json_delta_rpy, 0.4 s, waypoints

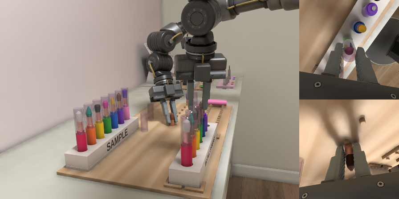R 515 -218 29, -23 41 -88, -87 -50 0, 15. L 427 14 146, 4 -21 -98, -99 -17 0, 23. Base. Camera 424 650 315, 18 -95 -24, -98 -18 -4

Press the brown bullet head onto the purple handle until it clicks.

{"right": {"position": {"x": -0.3, "y": 0.6, "z": 9.7}, "rotation": {"roll": 0.0, "pitch": 0.0, "yaw": 0.3}, "grip": 0.00}, "left": {"position": {"x": 0.1, "y": 0.0, "z": -6.1}, "rotation": {"roll": 0.1, "pitch": 0.0, "yaw": 0.0}, "grip": 0.30}}
